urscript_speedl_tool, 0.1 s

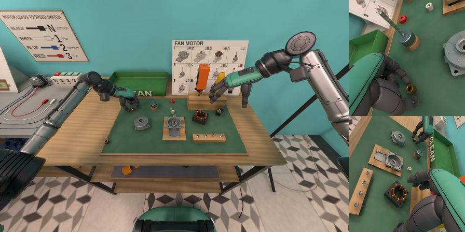R 203 290 336, 0 100 0, -97 0 26, 96, tips 15 -12 123, 21 106 124, 4 106 125, -13 107 122, -28 104 102. L -223 426 447, -1 100 1, -84 0 -55, 14, tips 15 -27 125, 15 -68 126, 6 -43 75, -10 -40 66, -21 -39 60. Base. Head 0 39. Camera 455, 0 74 68, 100 0 0

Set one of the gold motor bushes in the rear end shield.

speedl(in_tool([0.000, 0.000, 0.000, 0.00, 0.00, 0.00]), a=5) # right
rq_move(0) # right
set_thumb([0.000, 0.000, 0.000]) # right
set_index([0.000, 0.000, 0.000]) # right
set_middle([0.000, 0.000, 0.000]) # right
set_ring([0.000, 0.000, 0.000]) # right
set_little([0.000, 0.000, 0.000]) # right
speedl(in_tool([0.000, 0.000, 0.000, 0.00, 0.00, 0.00]), a=5) # left
rq_move(239) # left
set_thumb([0.001, -0.011, 0.000]) # left
set_index([0.005, 0.019, 0.000]) # left
set_middle([0.000, 0.000, 0.000]) # left
set_ring([0.000, 0.000, 0.000]) # left
set_little([0.000, 0.000, 0.000]) # left
set_base([0.000, 0.000, 0.00])
set_head([0.00, 0.00])
